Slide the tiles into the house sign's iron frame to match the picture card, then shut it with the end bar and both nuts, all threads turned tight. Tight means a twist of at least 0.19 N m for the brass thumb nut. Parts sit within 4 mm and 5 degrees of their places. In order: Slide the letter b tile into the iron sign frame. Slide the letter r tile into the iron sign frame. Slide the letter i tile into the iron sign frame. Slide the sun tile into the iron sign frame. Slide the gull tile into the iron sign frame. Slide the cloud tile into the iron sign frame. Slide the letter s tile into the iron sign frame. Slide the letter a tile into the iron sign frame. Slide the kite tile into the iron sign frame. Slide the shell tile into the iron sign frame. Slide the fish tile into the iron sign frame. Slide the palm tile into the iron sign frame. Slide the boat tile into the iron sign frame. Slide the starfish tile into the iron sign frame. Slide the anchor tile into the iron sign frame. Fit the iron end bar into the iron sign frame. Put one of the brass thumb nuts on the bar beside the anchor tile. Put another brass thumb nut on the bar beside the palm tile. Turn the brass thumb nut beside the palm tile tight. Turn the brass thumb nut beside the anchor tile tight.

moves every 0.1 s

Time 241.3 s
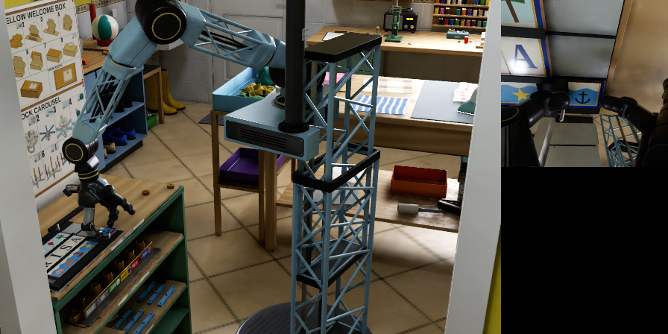C523 R384739678517599497532497595042t500467658i530617663m500533660r470616664e437576673

Rt500497500i500501499m500502500r500501499
Rt500496500i500504497m500502501r500504497
Ri500506495m500501500r500506495
R500499498499500504500i500506495m500501500r500506495
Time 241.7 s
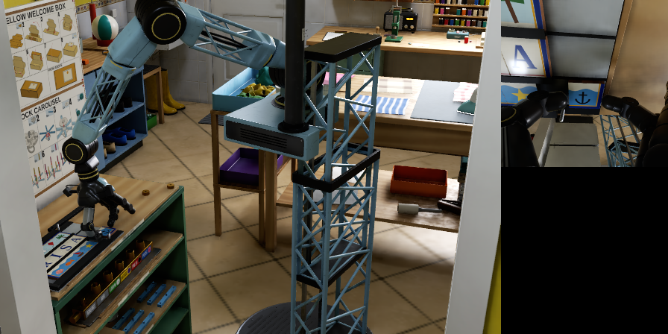C523 R384739678516599497532498595047t500464658i530621660m500534661r470620661e437576673

R499499493498501514500r500505496e512483498
R498497487498501519500i500503498e516480495
R495497479499501512500e512490491
R491499473
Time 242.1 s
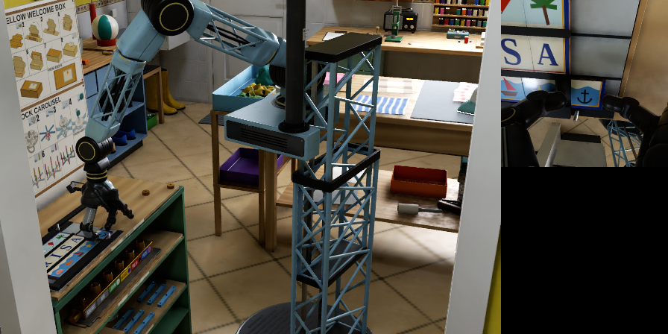C523 R381739671498600494533506594049t500463658i530625657m500535660r470625657e442570671

R489501471500500501500
R491500473
R494499481
R496500489
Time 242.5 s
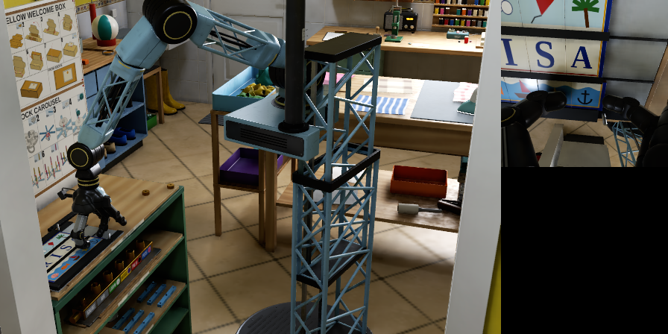C523 R378739662498600495533506594049t500463658i530625657m500535661r470624657e444574665

R498500494m500499500
R499499496
hold
hold
hold
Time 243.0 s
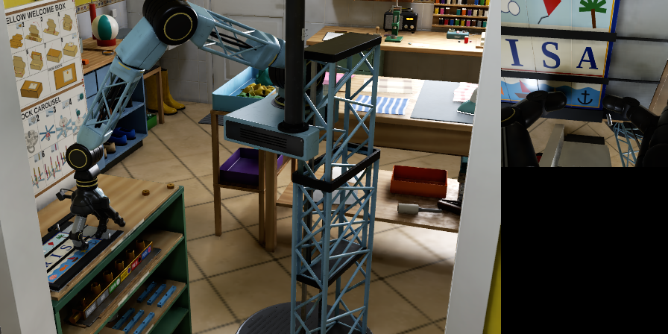C523 R378739660498600495533506594049t500463658i530625657m500536661r470624657e445574664

R500495500t500503499r500500499
R500490500t500506499
R500485500t500509500m500499500r500501499
R500483501500499500500t500510500
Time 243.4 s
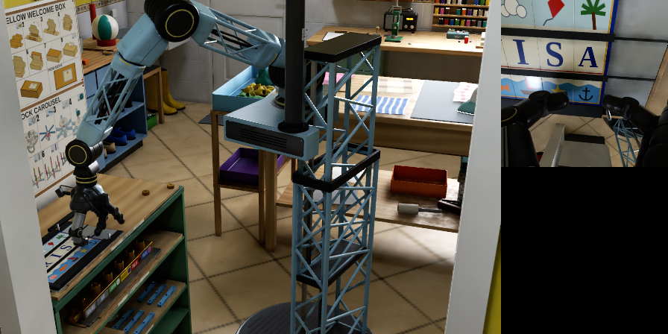C523 R377735660497600494533506594045t500467658i530625657m500535661r470624657e446572664

R499488504500491500500t500506500
R497494508501482499500t500504500
R494498513501470499500t500502500
R492498516501460500500
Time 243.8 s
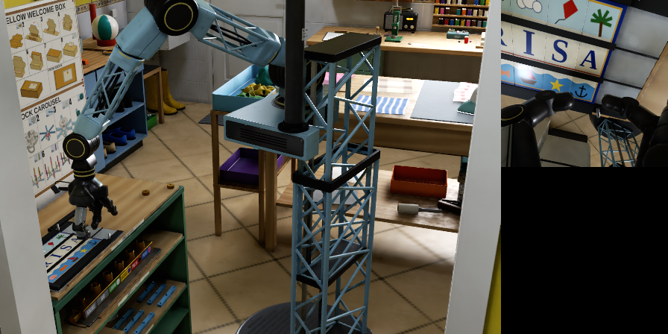C523 R376732663499600495508505600038t500474658i530625657m500535661r470625657e445569669

R490497519501454500500
R490497519501452500500t500501500
R490498519501451500500
R490498520501450501500t500501500e487498526
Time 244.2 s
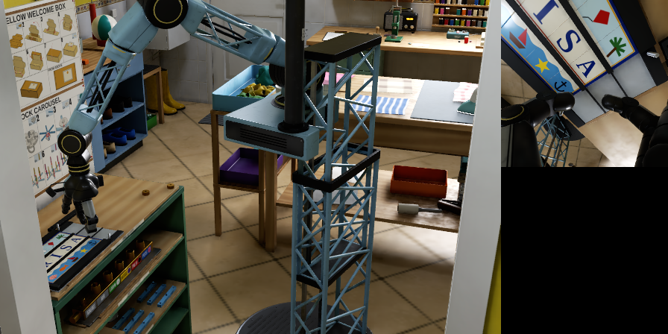C523 R372731671502600497441503581037t500474658i530625657m500535661r470625657e437567681

R489498520501450501500t500501500e488498527
R490498519501450501500e487498529
R490499520501450501500t500501500
R491499520500451501500t500499498i500499501m500495498r500498502
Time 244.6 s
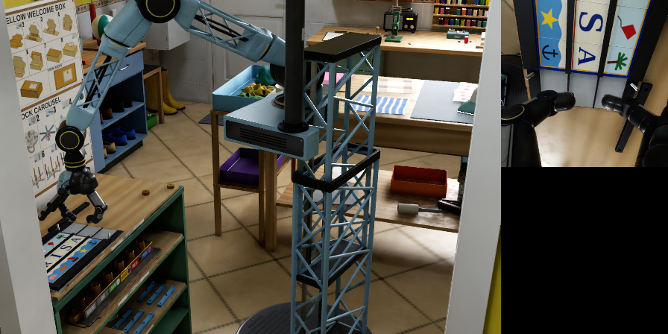C523 R367730679501600500402501519037t500475658i530625657m500535661r470625657e432567693

R491499520500451501500t500497499i500500499m500499499r500499500
R490499520500450501500t500501500m500496500
R490499520500450501500t500501501i500501499m500494501
R490499520500451500500m500491500r500503497
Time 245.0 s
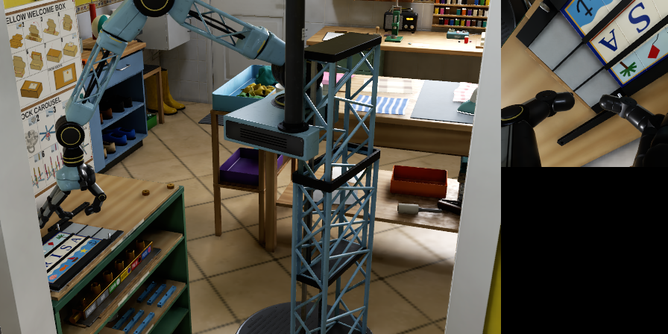C523 R363730687500600500415500448033t500475658i530624657m500531660r470620661e427566709

R490500520499451500500t500502500m500490500
R490500520499451500500m500495500
R491500520499451501500m500496500
R491499519498452501500t500499499i500499501m500497499
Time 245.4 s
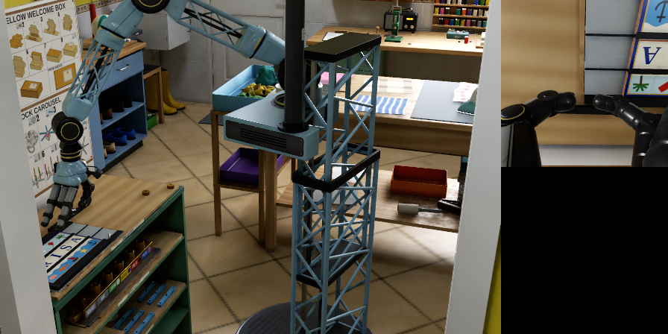C523 R359730696499600499472499404023t500476658i530625656m500522660r470620661e423569726

R491500519498454500500t500504497i500495504m500489495r500501499
R490501519499455499500t500501500i500499500m500499500r500504496
R490501518499455499500t500502499i500499501m500497499r500504497
R491501517499455500500t500500501i500503498m500504502r500503497
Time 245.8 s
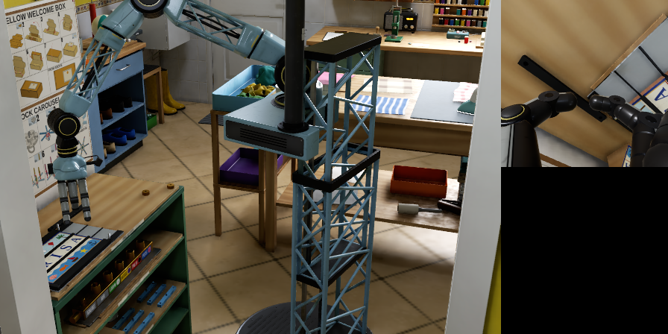C523 R355730703502600497539497408017t500478657i530623658m500517659r470620661e420574744

R491501518499455500500t500500501r500505496
R492501518499455499500r500503497e497517529
R492501515499461499500m500502501
R494501511499471499500
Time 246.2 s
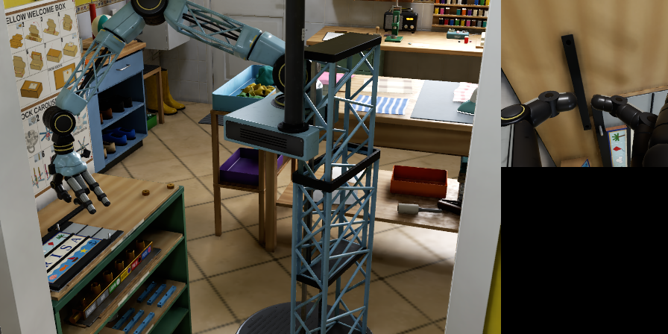C523 R351730711504600498587495450019t500477658i530624657m500520659r470624657e419581757

R496501507500482500500
hold
hold
R501499500500500500500
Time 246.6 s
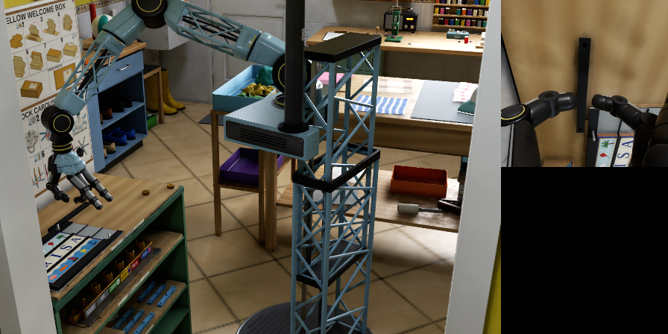C523 R350731712505600498593495465020t500477658i530624657m500520660r470625657e419583760

hold
hold
R498509494
R495518488
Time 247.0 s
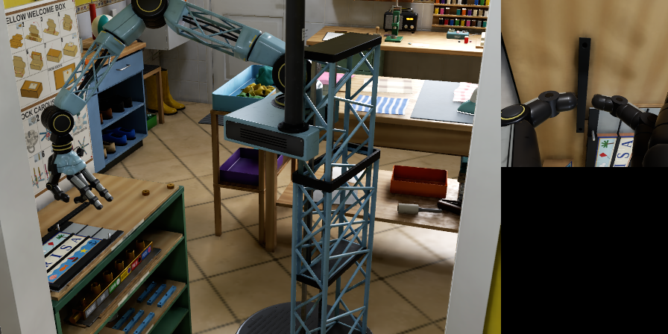C523 R350732712505600498594495465020t500477658i530624657m500520660r470625657e418584759

R495521487
R497518491
R499513497
R500509499t500502500m500498500
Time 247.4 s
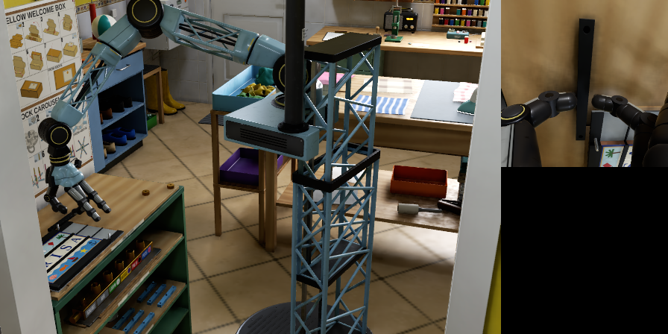C523 R348740708505600498594495465020t500477658i530624657m500520660r470625657e415591756

Rt500506500m500495500
R500501500
Rm500495500
Rt500499500m500495500
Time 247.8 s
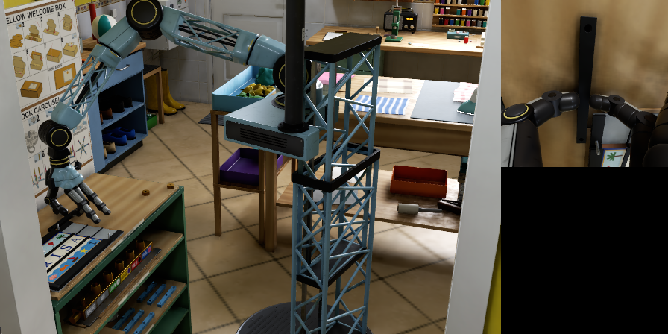C523 R348741708505600498594495465011t500481658i530624657m500516660r470625657e415592756

Rm500495500
Rt500501499m500498499r500499501
Rt500504498i500497502m500495497r500495505
Rt500507496i500493506m500493494r500493506
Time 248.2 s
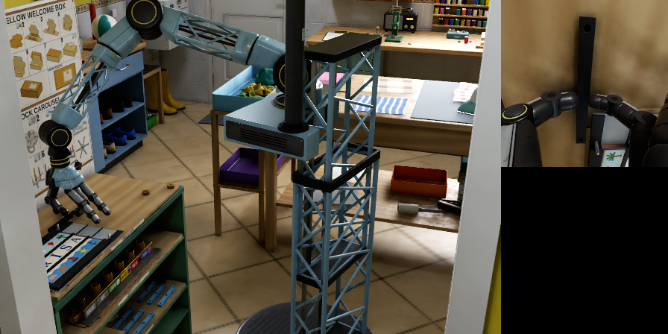C523 R348741708505600498594495465011t500481658i530623658m500514660r470624658e415592756

Ri500490508m500492495r500493506
Rt500507497i500492506m500490495r500492506
R501499500t500507497i500494504m500490495r500492506
R501498500i500497502r500492506
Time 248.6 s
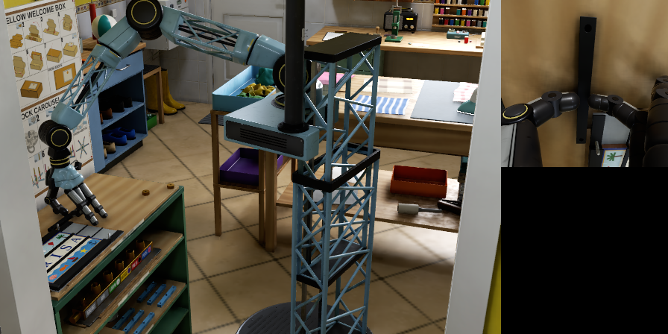C523 R348741708505600498594495465010t500481658i530608670m500515660r470614665e415592756

R501498500r500492505
R500497500r500492505
R500497500
R500497500i500502498m500490494r500492505
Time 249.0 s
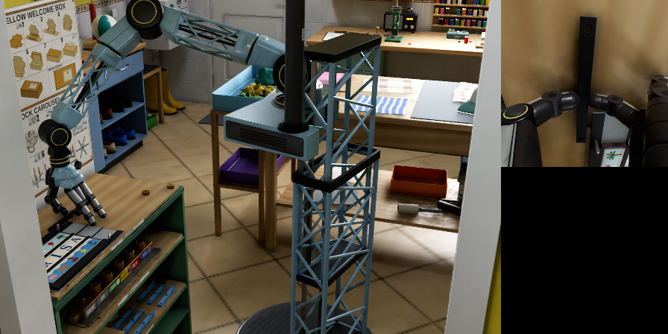C523 R348740708505600498593495465010t500481659i530605672m500515661r470607671e415591756

R501496500
R501495500
R500494500
R500491500
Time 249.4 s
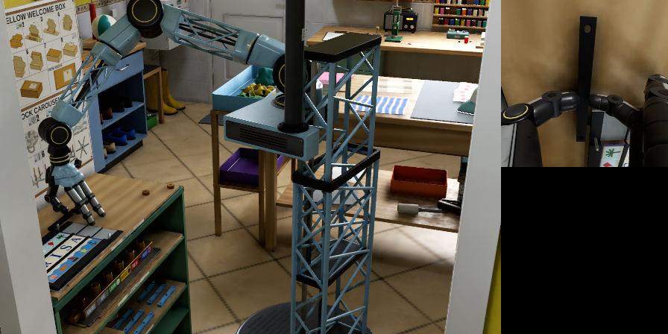C523 R348739708505600498593495465010t500481659i530602674m500515660r470601674e416590756

R500486500
R501484500500501500500
R501487499500506500500
R502493498500513500500
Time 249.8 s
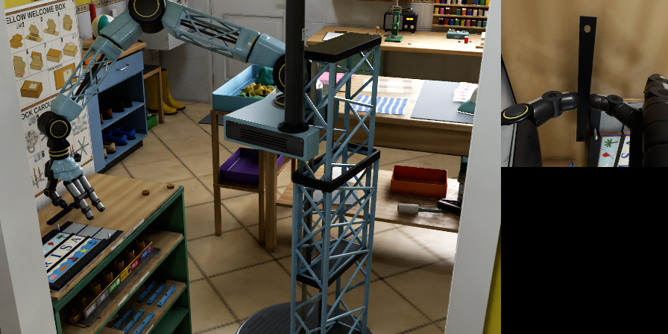C523 R349733708504600498592495462010t500481659i530602674m500515660r470600674e417586756

R504497496500520500500
R505497494500527500500
R505496494500531500500
R506496494500533500500
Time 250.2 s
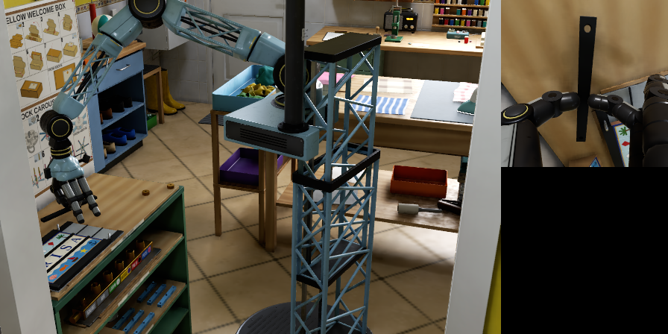C523 R350732705503600497572495431010t500481659i530602674m500515660r470600674e418582751

R506497494500533500500
R506497494500534500500
R506497493500534500500
R506497493500533500500
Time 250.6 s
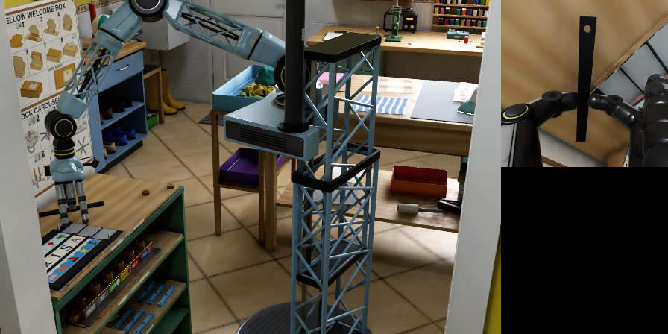C523 R353732702501600495529495405010t500481659i530601674m500515660r470600674e420576743

R506497493500533500500
R506497493500533500500
R506497493500533500500
R506498493500534500500
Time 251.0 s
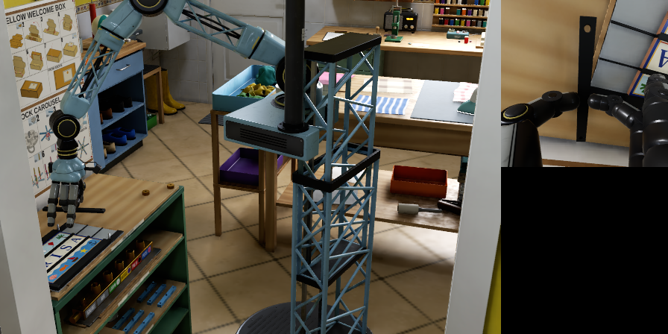C523 R355731699499600495480495402010t500481659i530601674m500515660r470600674e422571734

R506498493500534500500
R506498493500533500500
R506498493500533500500
R506498493500533500500
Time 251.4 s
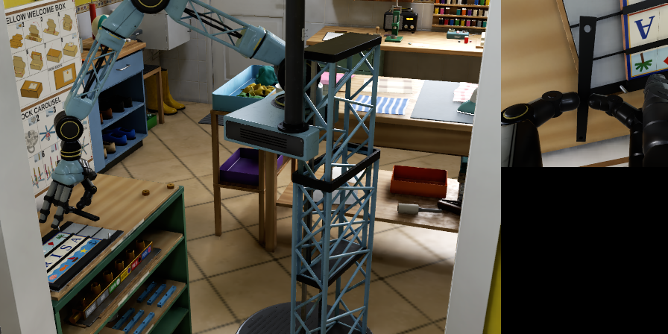C523 R357731697497600496435495424010t500481659i530601674m500515660r470600674e424568723

R506498493500534500500
R506498493500534501500
R506498493501533500500
R506498493501533500500
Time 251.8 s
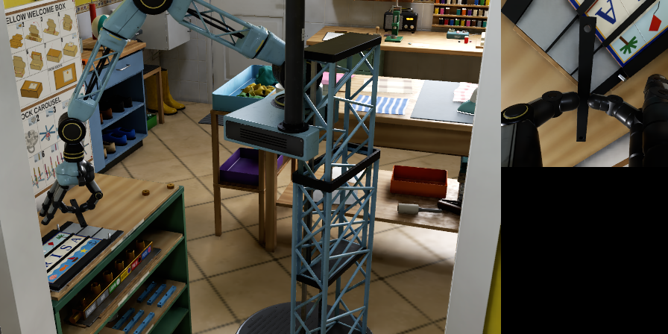C523 R360730694495600498407495465010t500481659i530601674m500515660r470600674e427566712

R505499493500533500500
R506499493500534500500
R506499493500534500500
R506499492500533501500
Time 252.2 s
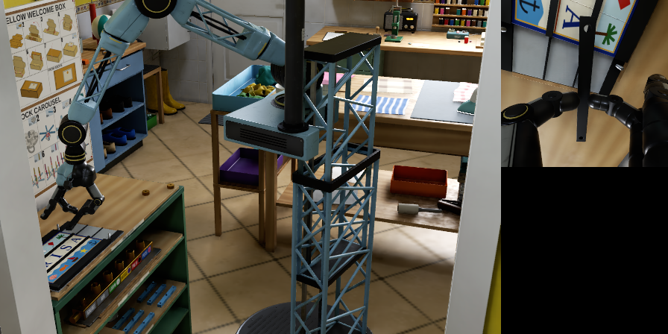C523 R362730691495600501401495515010t500481659i530601674m500515660r470600674e430566700

R506499493500533500500
R506499494500533500500
R506499493501534500500
R506499493501534500500
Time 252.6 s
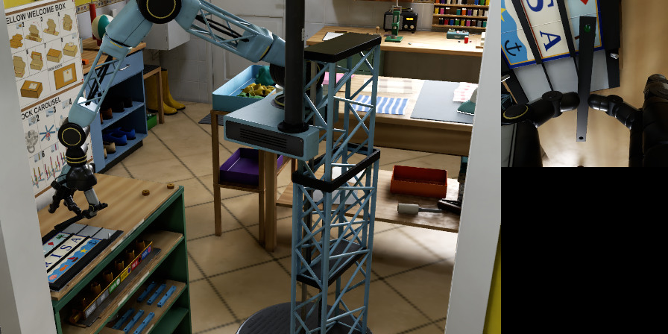C523 R364730688496600503421495561010t500481659i530601674m500515660r470600674e434567688

R505499492500533500500e511507471
R505500494500533500500
R505500493500533501500
R506499493500533501500
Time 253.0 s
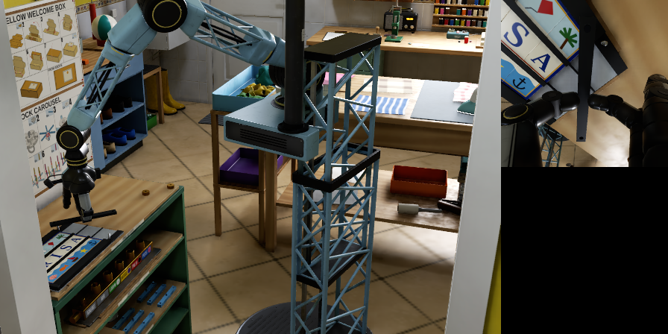C523 R367730685498600505459495591010t500481659i530601674m500515660r470600674e439569677

R506500493500534500500
R506500493500534500500
R505500493500532500500
R505500494500529500500
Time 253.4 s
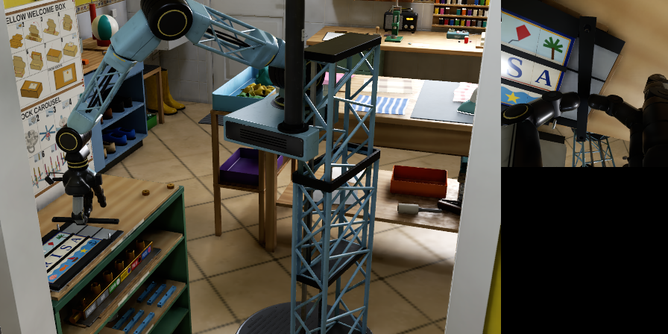C523 R369731682500600505508495600010t500481659i530601674m500515660r470600674e443573668

R503500497500522500500
R502500497500514500500
R501499498500507500500
R501499499500504500500
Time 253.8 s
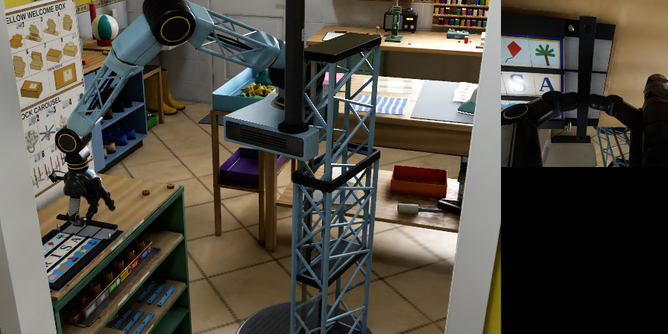C523 R370731680501600505532495595010t500481659i530601674m500515660r470600674e444575664

hold
hold
R498500494500500499500
R495500488
